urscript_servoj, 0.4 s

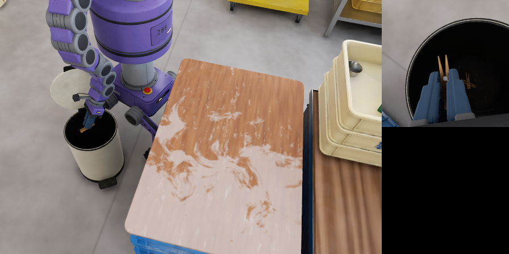R joints 101 36 -13 27 23 -22 -155, 13 -384 416, -13 -52 -85, -89 43 -12, 11. Torso joints 6. Base. Camera 806 -866 1607, -28 51 -81, 83 55 6
servoj([1.7593, 0.6244, -0.2293, 0.4751, 0.4093, -0.3877, -2.7122])
rq_move(225)
set_torso([0.006])
set_base([0.000, 0.000, 0.0000])

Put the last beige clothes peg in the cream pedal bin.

servoj([1.7801, 0.6335, -0.2098, 0.4725, 0.3840, -0.3928, -2.7148])
rq_move(158)
set_base([0.000, 0.000, -0.0001])
